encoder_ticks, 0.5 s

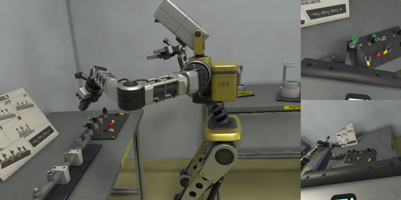R joints 13 41 51 134 -79 81 13, 351 -305 348, 77 63 -7, 58 -74 -34, 110. L joints 87 56 -79 104 -108 63 30, 563 213 170, 60 -23 -77, -36 -93 0, 20. Torso joints 386. Base. Camera -28 1153 472, 26 -93 -27, -96 -25 -7
2195,2518,2623,3570,1149,2975,2192,110,3039,2686,1149,3231,815,2766,2388,20,386,0,0,2048

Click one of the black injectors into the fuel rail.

2195,2518,2623,3570,1148,2975,2193,110,2977,2846,1219,3127,1163,2738,1801,0,386,0,0,2048
